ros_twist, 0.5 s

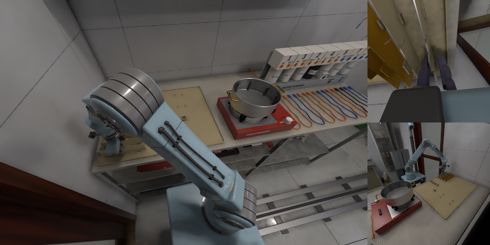R 397 398 76, 0 0 -100, -100 1 0, 18. Base. Head -12 51. Camera 15 169 647, 62 -13 -77, -21 -98 0

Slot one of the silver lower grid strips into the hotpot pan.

twist: {linear: {x: -0.003, y: -0.001, z: -0.012}, angular: {x: 0.00, y: 0.00, z: 0.00}}
gripper: {position: 0.018}
cmd_vel: {linear: {x: 0.000, y: 0.000}, angular: {z: 0.000}}
head: {pan: 0.00, tilt: 0.00}
